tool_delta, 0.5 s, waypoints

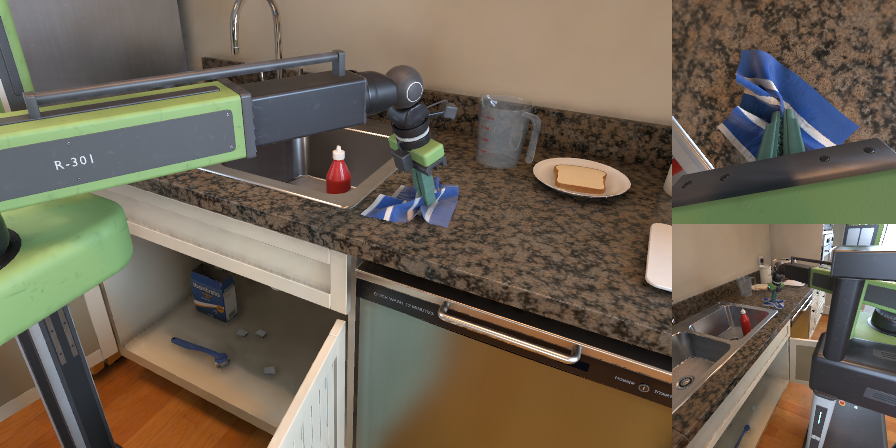R 186 491 939, 28 94 19, 53 1 -85, 3. Camera 1417, 0 51 86, 100 0 0

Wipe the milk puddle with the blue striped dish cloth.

R457442486501500492498
